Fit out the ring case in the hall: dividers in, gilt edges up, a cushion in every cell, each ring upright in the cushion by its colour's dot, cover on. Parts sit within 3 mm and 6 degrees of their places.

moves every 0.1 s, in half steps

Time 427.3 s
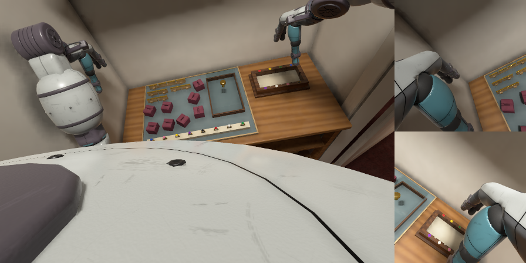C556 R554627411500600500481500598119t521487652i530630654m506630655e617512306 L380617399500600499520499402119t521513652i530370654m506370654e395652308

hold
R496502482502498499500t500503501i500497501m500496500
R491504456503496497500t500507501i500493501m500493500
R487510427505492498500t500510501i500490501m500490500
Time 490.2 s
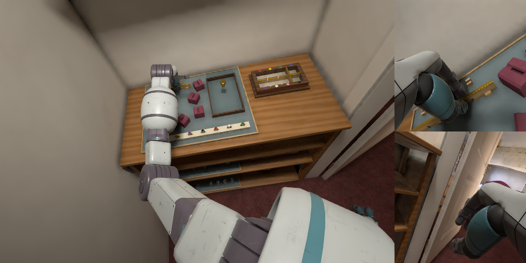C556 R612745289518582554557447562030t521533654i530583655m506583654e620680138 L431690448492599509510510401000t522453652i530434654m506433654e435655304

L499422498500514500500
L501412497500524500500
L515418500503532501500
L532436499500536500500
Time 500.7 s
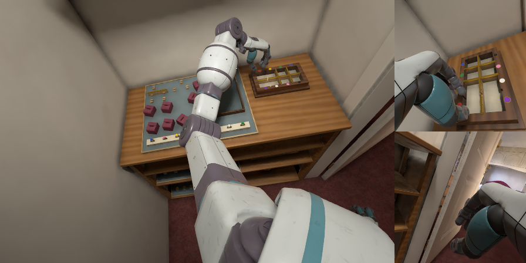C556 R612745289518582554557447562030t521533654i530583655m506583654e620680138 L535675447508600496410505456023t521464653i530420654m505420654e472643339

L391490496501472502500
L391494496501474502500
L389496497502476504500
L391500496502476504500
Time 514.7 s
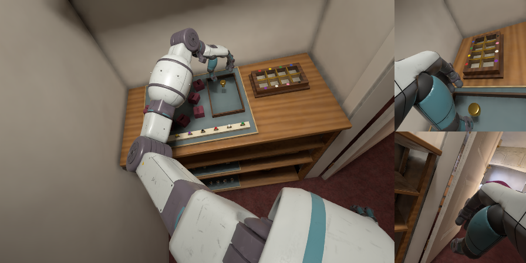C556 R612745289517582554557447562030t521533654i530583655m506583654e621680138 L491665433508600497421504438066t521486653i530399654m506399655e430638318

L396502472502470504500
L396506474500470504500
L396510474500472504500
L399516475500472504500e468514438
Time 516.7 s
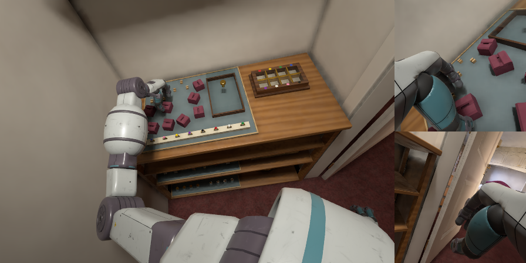C556 R612745289518582554557447562030t521533654i530583655m506583654e620680138 L422682415501600503479504402064t521484653i530400654m506400655e412647278

L501530502500502500500i500505500m500505500
L501536502t500496500i500505500m500505500
L500532500t500496500i500505500m500505500
L500518500t500496500i500505500m500505500
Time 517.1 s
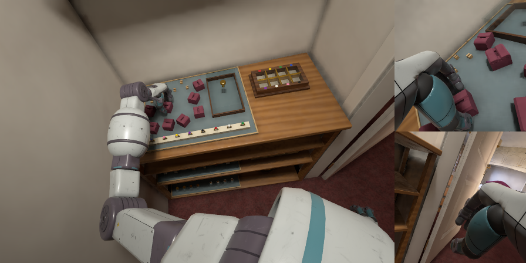C556 R612745289518582554557447562030t521533654i530583655m506583654e620680138 L422689416501600503478503402051t522478654i530407654m506407655e414649277

L500506500t500496500i500505500m500505500
Lt500496500i500505500m500505500
Lt499500500i500504500m500505500
Lt500496499i500501500m500501499
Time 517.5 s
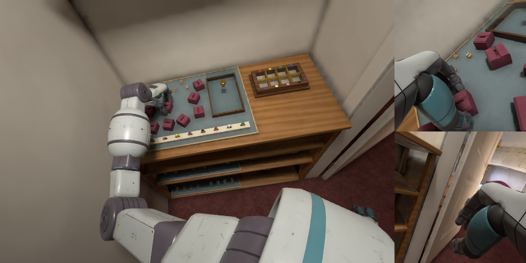C556 R612745289518582554557447562030t521533654i530583655m506583654e620680138 L422689416501600503478504402046t521478654i530411655m506411655e414649277

Lt500489498i500504499m500502499
Lt501481496i500508498m500504498
L502496499i500510498
L517478503t501482497i500511498m500507498
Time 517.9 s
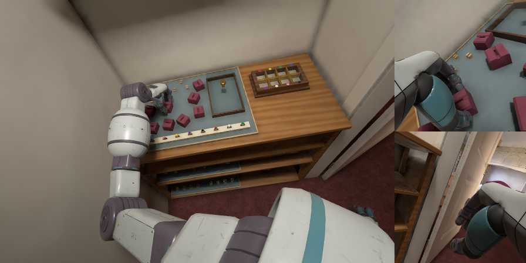C556 R612745289518582554557447562030t521533654i530583655m506583654e620680138 L422688416501600503478503402043t521474653i530411654m506410654e414649277

L535458509500498500500
L559444515500494500500
L578438518500494500500i499511498
L589434522500494500500
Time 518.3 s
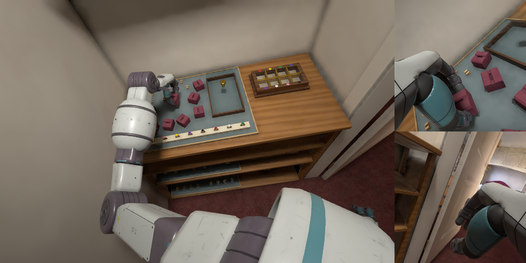C556 R612745289518582554557447562030t521533654i530583655m506583654e620680138 L435676419501600504482504402043t521474653i530411654m506411654e414648281

L591436523498494501500
L594446524498494501500
L596454525499494498500
L601464525499494498500
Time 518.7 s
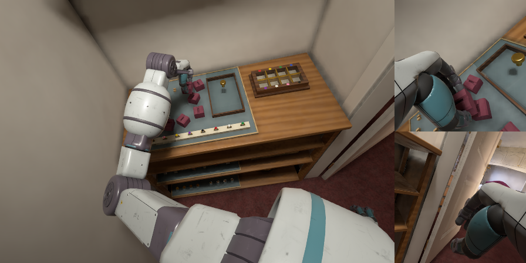C556 R612745289518582554557447562030t521533654i530583655m506583654e620680138 L456665424501600503487503401043t521474653i530411654m506411654e416644292

L604470526500494500500
L605478525502494499500
L608484526502494499500e546506558
L608492526500494500500
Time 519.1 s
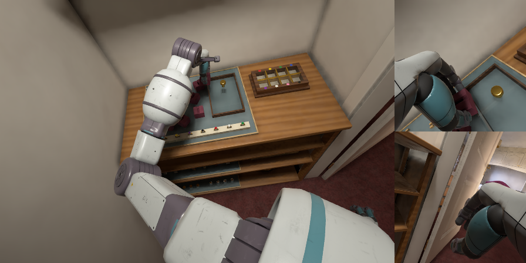C556 R612745289518582554557447562030t521533654i530583655m506583654e620680138 L478661430500600503492503400043t521474653i530411654m506411654e423643304

L610496526500494500500
L610500526499494498500
L608498526501494497500
L606498527502496499500
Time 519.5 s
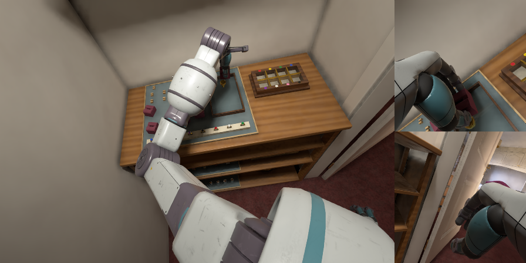C556 R612745289518582554557447562030t521533654i530583655m506583654e620680138 L501661435500600502496502400043t521474653i530411654m506411654e437645317

L608500526500496500500
L609502528500494500500
L609506528
L608512526503496501500
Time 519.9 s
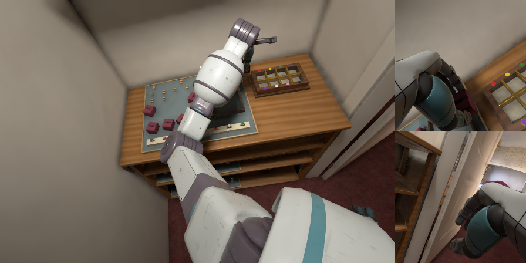C556 R612745289518582554557447562030t521533654i530583655m506583654e620680138 L524662441500600502499502400043t521474653i530411654m506411654e455648328

L607518525502494499500
L605528524500492500500
L598540524500492500500
L591552523502492499500
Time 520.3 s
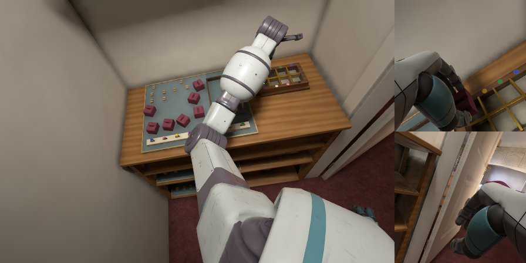C556 R612745289518582554557447562030t521533654i530583655m506583654e620680138 L546669446500600501505501400043t521474653i530411654m506411654e475651334

L579560520502494499500
L554556513503496501500
L527544507
L509526500
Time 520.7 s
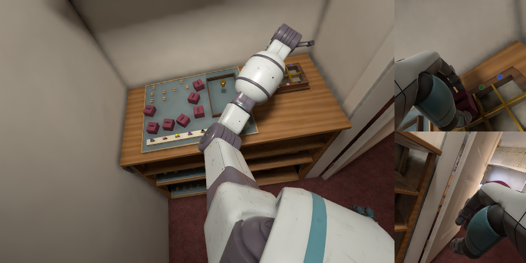C556 R612745289518582554557447562030t521533654i530583655m506583654e620680138 L556679449499600502508502400043t521474653i530411654m506411654e487654335

hold
hold
hold
hold
L499504503499502498500
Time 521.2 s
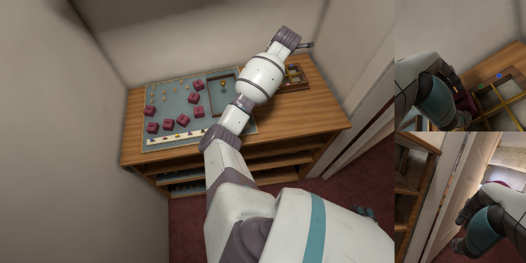C556 R612745289518582554557447562030t521533654i530583655m506583654e620680138 L556679449499600503508503400043t521474653i530411654m506411654e487654335

L499506503
L498508501
L500510500
L500510500
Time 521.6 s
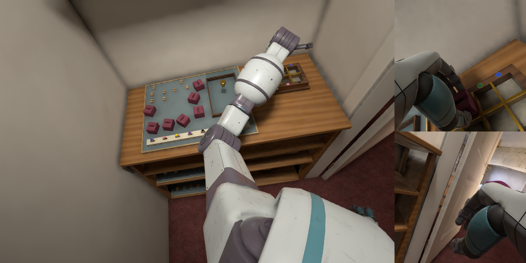C556 R612745289518582554557447562030t521533654i530583655m506583654e620680138 L556681449500600502507502400043t521474653i530411654m506411654e487655334

L500510500
L500510500
L500510500
L500508500
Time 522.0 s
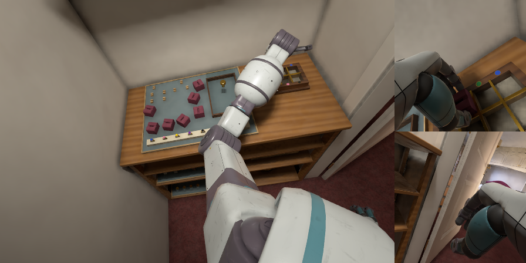C556 R612745289518582554557447562030t521533654i530583655m506583654e620680138 L556683449500600502507502400043t521474653i530411654m506411654e487655334

L500510500
L500510500
L500510500
L500510500
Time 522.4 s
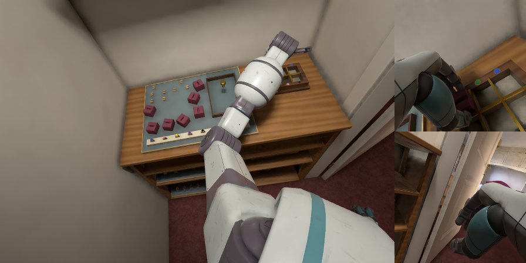C556 R612745289518582554557447562030t521533654i530583655m506583654e620680138 L556685449500600502507502400043t521475653i530411654m506411654e487656333

L500510500
hold
hold
hold
Lt502487498i500508498m500505499
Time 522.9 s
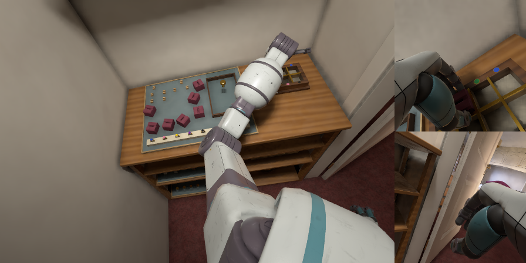C556 R612745289518582554557447562030t521533654i530583655m506583654e620680138 L556686449500600502507502400043t521475653i529411654m506411654e487656333

Lt501495500i500503500m500502500
Lt500501500i500499500m500499500
L500502500500502500500
L500502500500500500500i500499500m500499500
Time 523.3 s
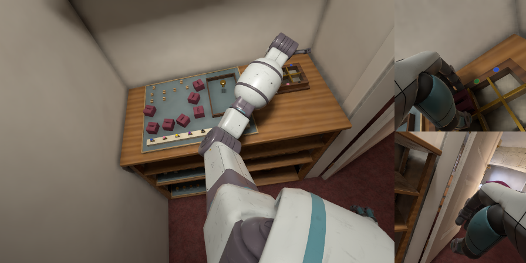C556 R612745289518582554557447562030t521533654i530583655m506583654e620680138 L556686449500600503506503400047t521477653i530410654m506410654e487656333

Lt500500499i500499500m500498500
Lt500502500i500496500m500496500
L500498500t500506500i500492500m500492500
L496480500t500508500i500488500m500489500
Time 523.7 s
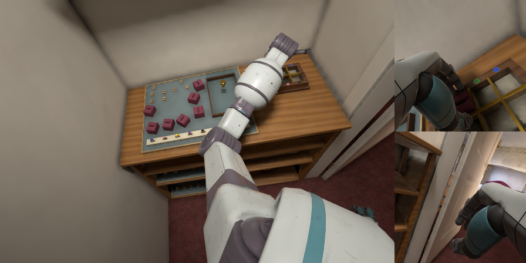C556 R612745289518582554557447562030t521533654i530583655m506583654e620680138 L556686449500600502507502400056t521481653i530404654m506404654e487656333

L487460499t500505500i500492500m500493500e485486511
L458454499500496500500i500498500m500498500
L425464498500492500500
L405468498500490500500
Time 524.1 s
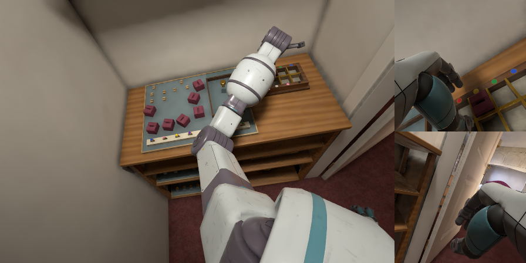C556 R612745289518582554557447562030t521533654i530583655m506583654e620680138 L545677448500600503511503401064t521484653i530400654m506400654e480654333

L402468500500492500500m500501500
L401470498498492501500
L401472498498490501500
L399478499500490500500e434484485
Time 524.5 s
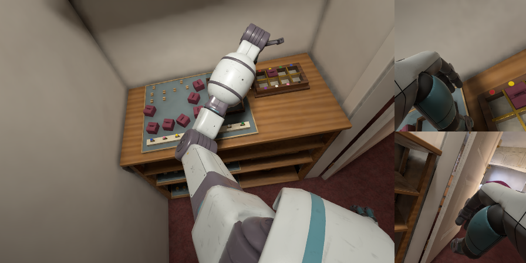C556 R612745289518582554557447562030t521533654i530583655m506583654e620680138 L524671448500600503517503402064t521484653i530400654m506400654e467652330

L397486500500490500500e434484484
L396494498498490501500
L396496498498490501500
L397498500500490500500
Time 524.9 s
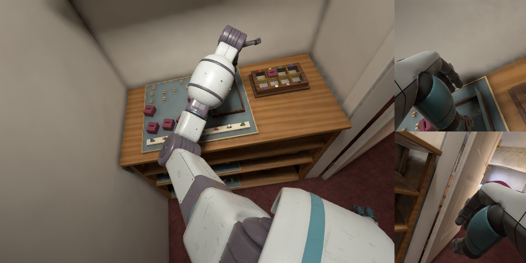C556 R612745289518582554557447562030t521533654i530583655m506583654e620680138 L502669448500600503524503403064t521484653i530400654m506400654e454649326

L396500498500490500500
L396502498500490500500
L396500498501490502500
L396504498501490502500
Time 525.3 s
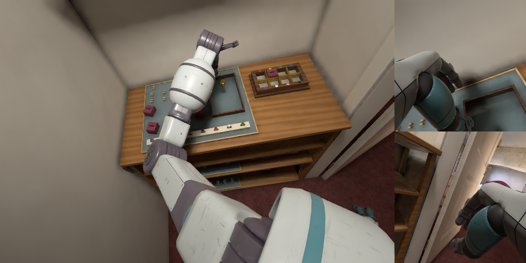C556 R612745289518582554557447562030t521533654i530583655m506583654e620680138 L480669448499600503531503405064t521484653i530400654m506400654e442647320

L401510498500490500500
L414532499500488500500
L434552499501488502500e480504476
L462558499501492502500e493508484
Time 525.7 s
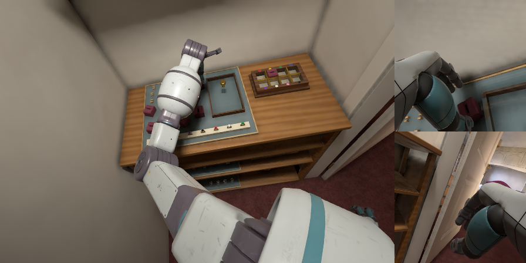C556 R612745289518582554557447562030t521533654i530583655m506583654e620680138 L463677447499600503539503408064t521484653i530400654m506400654e436646315

L485542500501496502500
L498526501
L502508499500498500500
hold
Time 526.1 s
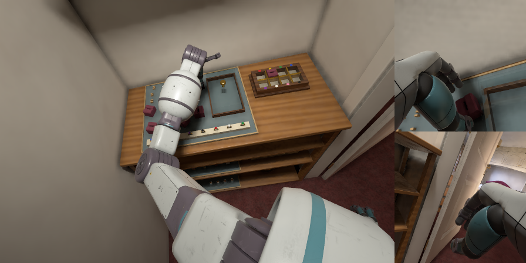C556 R612745289518582554557447562030t521533654i530583655m506583654e620680138 L462681447499600503540503409064t521484653i530400654m506400654e436648314

L500500500
L500504500t500498500i500502500m500502500
L499518503501498502500t500495500i500505500m500505500
L498532505501496502500t500495500
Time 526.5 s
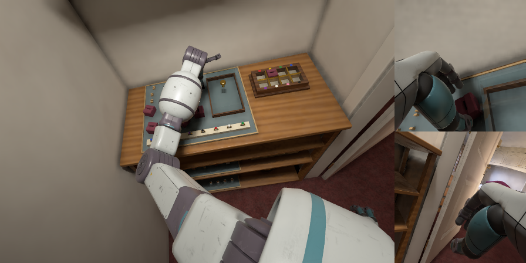C556 R612745289518582554557447562030t521533654i530583655m506583654e620680138 L462684448498600504541504409058t521481653i530403655m506404654e436648313

L499538503t500495500i500505500m500505500
L500532500t500496500i500505500m500505500
L500520500t500496500i500505500m500505500
Lt500496500i500505500m500505500
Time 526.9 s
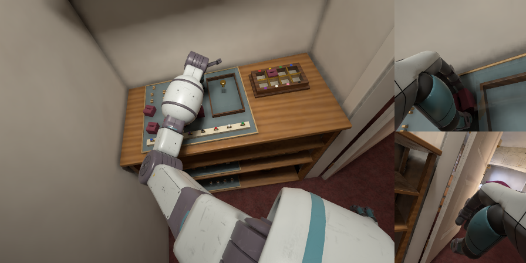C556 R612745289518582554557447562030t521533654i530583655m506583654e620680138 L462689448498600504542504409047t522477653i530409654m506410654e438650313

Lt500496500i500505500m500505500
Lt500496500i500505500m500505500
Lt499500500i501500500m500501500
Lt500493499i500503499m500501499
Lt501486497i500507498m500503498
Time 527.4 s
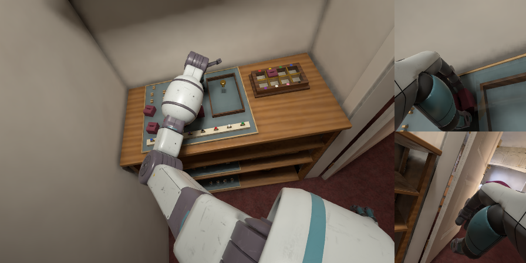C556 R612745289518582554557447562030t521533654i530583655m506583654e620680138 L462689448498600504542504409043t521475653i530412654m506412655e438650313

L500496500500502500500t501481496i500511498m500505498
L500474500500508500500i500510498m500506499
L500446500500514500500i500512498m500507499
L499422498500524500500
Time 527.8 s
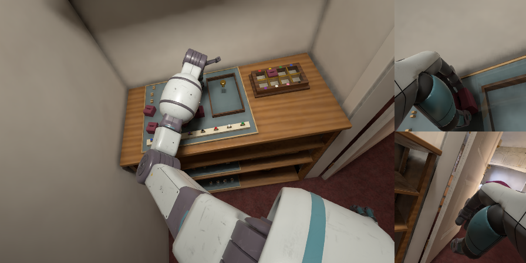C556 R612745289518582554557447562030t521533654i530583655m506583654e620680138 L462684448498600504537504407040t521473653i530413654m506412654e436648313

L499412498500532500500
L506420499500536500500
L518434501499536498500
L531450501499536498500
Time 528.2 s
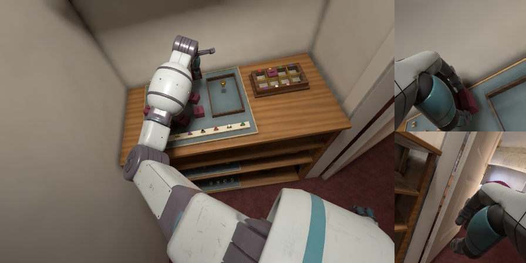C556 R612745289518582554557447562030t521533654i530583655m506583654e620680138 L464668448499600504513504401040t521473653i530413655m506413655e429640314

L547456503499538498500
L564466502499538498500
L580472502499536498500
L593482502499534498500
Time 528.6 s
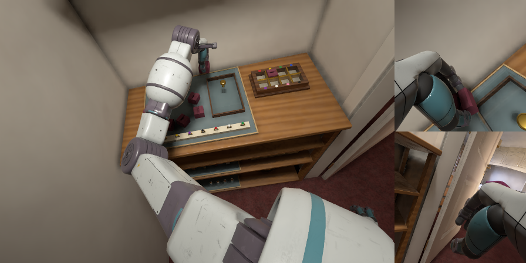C556 R612745289518582554557447562030t521533654i530583655m506583654e620680138 L476660448500600503486503401040t521473653i530413655m506413655e430636319

L604488502499534498500
L606496501501536497500
L602496503501536497500
L599498502499536498500
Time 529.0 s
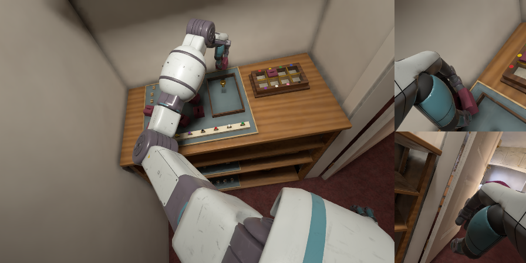C556 R612745289518582554557447562030t521533654i530583655m506583654e620680138 L498659448501600503461503408040t521473653i530413655m506413655e438637325

L602500503499536498500
L602502503500536500500
L604500502502534499500
L604502502501534497500
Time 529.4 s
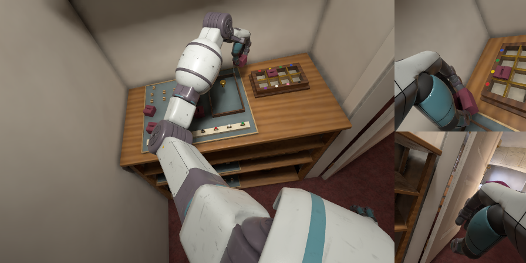C556 R612745289518582554557447562030t521533654i530583655m506583654e620680138 L520659449502600503439503421040t521473653i530413655m506413655e450638333

L604506502499536498500t502483497
L602508503499536498500
L600512504502536499500
L595518502502536499500
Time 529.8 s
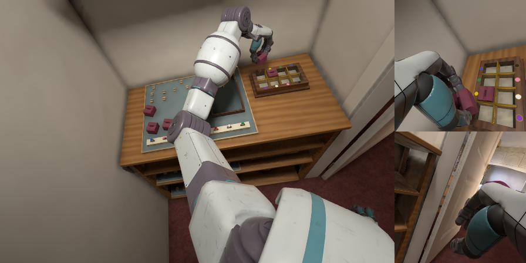C556 R612745289518582554557447562030t521533654i530583655m506583654e620680138 L542661449503600502420503440040t522474653i530413655m506413655e466638341

L590522501500536500500
L584524502499536498500
L582528503499536498500
L580536502500536500500
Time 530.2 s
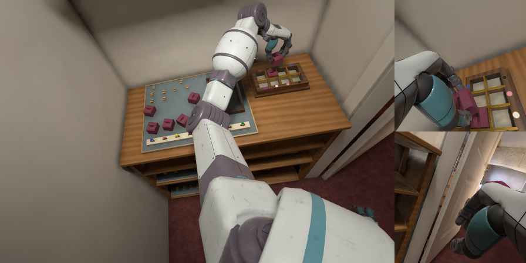C556 R612745289518582554557447562030t521533654i530583655m506583654e620680138 L560666450504600500407504464040t522474653i530413655m506413655e482636347

L581540501502536499500
L584542502502534499500
L580542502500532500500
L557538501500520500500
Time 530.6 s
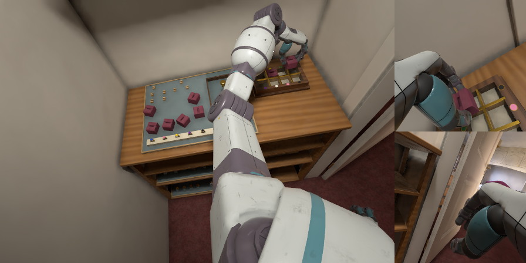C556 R612745289518582554557447562030t521533654i530583655m506583654e620680138 L578675450504600499401504489040t522474653i530413655m506413655e501631352

L531532501501508502500
L509520500
L501506502502500499500
L500500500
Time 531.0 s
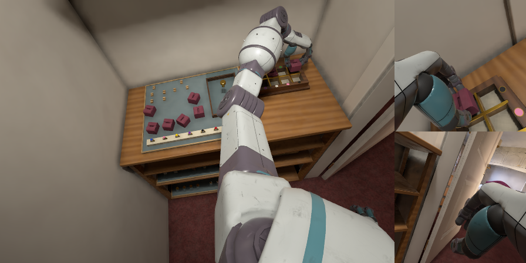C556 R612745289518582554557447562030t521533654i530583655m506583654e620680138 L581680450504600499400504493040t522474653i530413655m506413655e506630352

hold
hold
L499502498497502499500
L499506498497502497500
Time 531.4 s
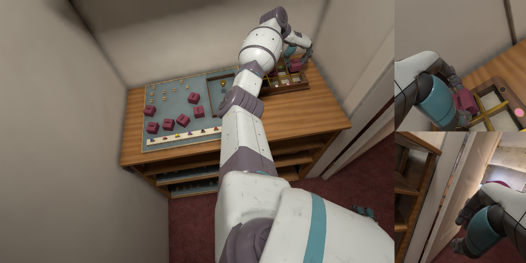C556 R612745289518582554557447562030t521533654i530583655m506583654e620680138 L582680450504600499400504493040t522474653i530413655m506413655e506630352

L499508498
L500510500
L500510500
L500510500
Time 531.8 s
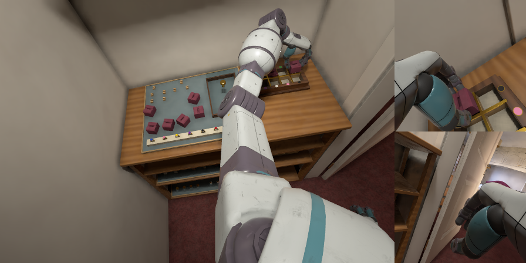C556 R612745289518582554557447562030t521533654i530583655m506583654e620680138 L582682450505600498400505494040t522474653i530413655m506413655e507630352

L500510500
L500510500
L500510500
L500510500
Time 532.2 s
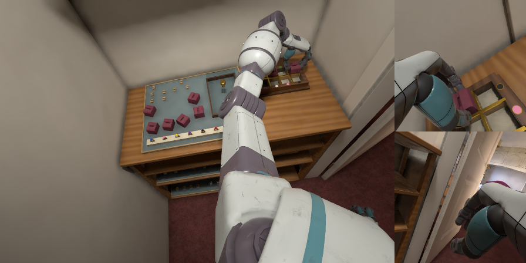C556 R612745289518582554557447562030t521533654i530583655m506583654e620680138 L582684449505600498400505494040t522474653i530413655m506413655e508631352

L500510500
L500510500
L500510500
L500510500
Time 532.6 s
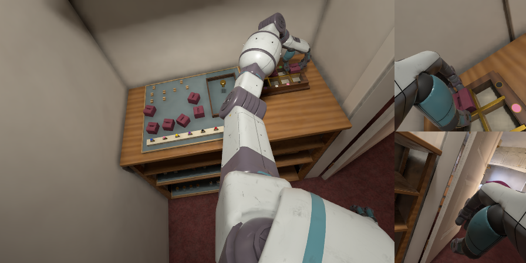C556 R612745289518582554557447562030t521533654i530583655m506583654e620680138 L582686449505600498400505494040t522474653i530413655m506413655e508631351

hold
hold
Lt501487497i499508498m501505498
Lt500495499i500503499m500502499
